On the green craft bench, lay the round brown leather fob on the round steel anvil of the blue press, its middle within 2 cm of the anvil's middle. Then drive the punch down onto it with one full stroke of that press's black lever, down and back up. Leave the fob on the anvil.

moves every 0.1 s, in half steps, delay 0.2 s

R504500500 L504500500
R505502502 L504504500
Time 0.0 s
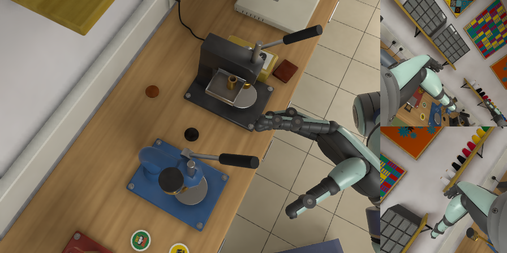C568 R528594276403501478477494597096t515488623i521606624m504606625r487607622e607649320 L527606135499505600600508501096t515512623i521394624m504394625r487393622e575683069

R505514502e496504495 L504514500e495522508
R503530501e496520495 L503528501e493536509
R503544501e496532495 L503542501e495550508
R503550501e495538498 L503550501e498556505
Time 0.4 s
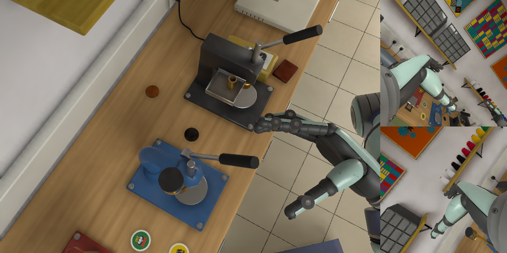C568 R529598276403501478478494597096t515488623i521606624m504606625r487607622e607653320 L527610135499506600600508501096t515512623i521394624m504394625r487393622e575687069

R505548502e495536498 L503548501e498554505
R505538502e497528497 L504538500e495546508
R504530500e498520494 L504530500e493538509
R504536500e498524494 L504534500e494542507
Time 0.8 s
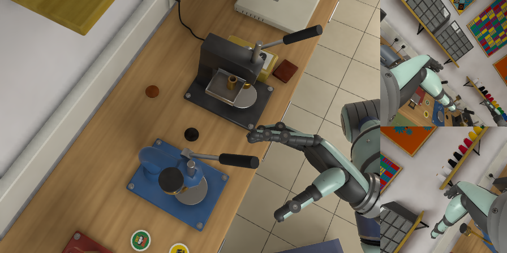C568 R528609276403501478478494597096t515488623i521606624m504606625r487607622e607663321 L527621135499505600600508501096t515512623i521394624m504394625r487393622e576697069

R503540501e499530496 L504538500e494546507
R503536501e499528496 L503536501e494544507
R504526500e503516492 L503524501e491534510
R505512502 L504510500
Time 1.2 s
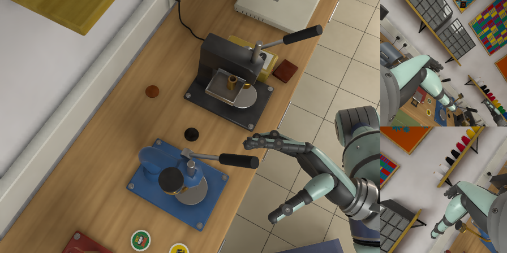C568 R528618276403501477477494597096t515488623i521606624m504606625r487607622e607672320 L527630135499505600600508501096t515512623i521394624m504394625r487393622e576706069

hold
hold
hold
hold
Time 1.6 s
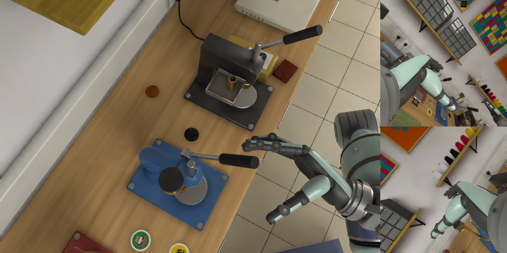C568 R529619276403501478478494597096t515488623i521606624m504606625r487607622e607673320 L527630135499505600600508501096t515512623i521394624m504394625r487393622e575707069

hold
Ri499500500m500496500
Ri497500500m500476497r500484501
Ri496500500m501449480r500456492
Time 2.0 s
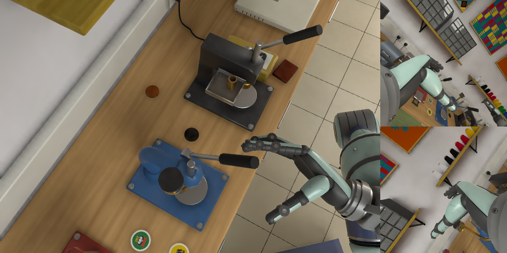C568 R528619276403501478478494597096t515488623i521606624m504604625r487606622e607673320 L527630135499505600600508501096t515512623i521394624m504394625r487393622e575707069

Ri495500500m502445456r502438465
Rm502465456r503452448
Rm501487473r503478457
Rr501496479
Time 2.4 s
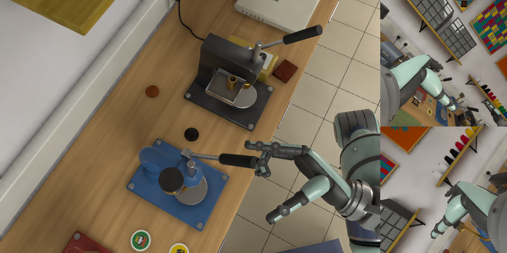C568 R528619276403501478478494597072t515488623i515605624m506545582r490541581e607673320 L527630135499505600600508501096t515512623i521394624m504394625r487393622e575707069

Rm500499495r500499493
Rr500500496
hold
Ri500497501
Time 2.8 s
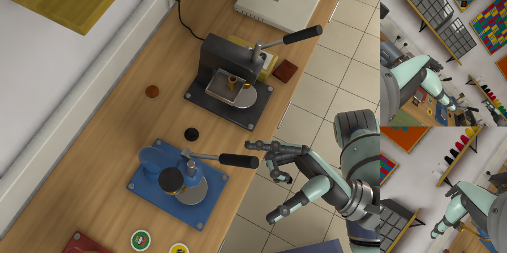C568 R528619276403501478478494597072t515488623i515605624m506544575r490539568e607673320 L527630135499505600600508501096t515512623i521394624m504394625r487393622e575707069

R497500508499498498500t500504501i500491502
R486504518500494496500t500507501i500488501
R473512530502488493500t500510501i500487499
R461516543501482491500t500510500i500489493
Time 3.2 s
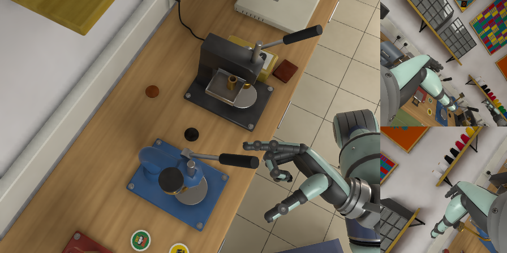C568 R526620278403504474474494596061t515493624i515594625m506544575r490540566e606675321 L527630134499505600600508501096t515512623i521394624m504394625r487393622e575707069

R448524554500476489500t500509499i500494495
R440532562502472489500t500509494i500495492
R436540567502468489500
R436544567498468490500t500505493
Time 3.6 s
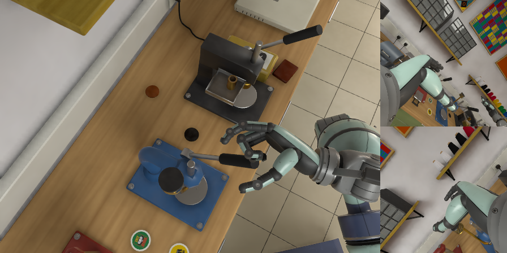C568 R515625288410512459458496591045t515504623i515585619m506544575r490540566e598690322 L527630135499505600600508501096t515512623i521394624m504394625r487393622e575707069

R438550567498470490500t500504495i500501500
R439554564498472490500t500506499i500496499m500500499r500500499
R440556562496476491500t500501497i500500499m501500500
R443558558498480490500m501500500
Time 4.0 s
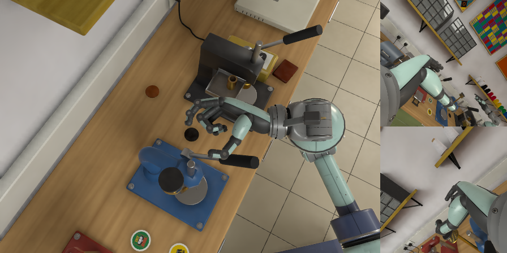C568 R499638303425519436436502576036t516511616i515582615m506544574r490540566e592702321 L527630135499505600600508501096t515512623i521394624m504394625r487393622e575707069

R444560556500484489500m500500501
R449562552500488489500m499500500
R453566550499492487500
R455568551501498485500
